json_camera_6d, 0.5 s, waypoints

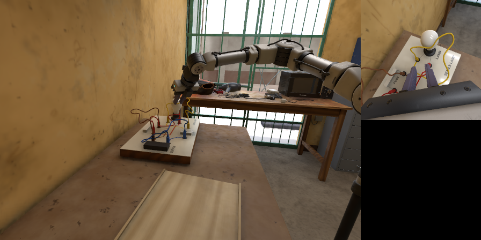R -9 -89 917, -32 59 74, 88 -12 47, 22. Base. Camera 360, 3 -95 -31
{"arm": {"position": [-0.009, -0.089, 0.917], "rotation": [-0.361, -0.802, 0.475, 0.876, -0.116, 0.469], "gripper": 0.022}, "base": [0.000, 0.000, 0.000]}

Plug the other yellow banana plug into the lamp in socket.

{"arm": {"position": [0.050, -0.132, 0.891], "rotation": [-0.400, -0.721, 0.566, 0.877, -0.122, 0.464], "gripper": 0.022}, "base": [0.000, 0.000, 0.000]}
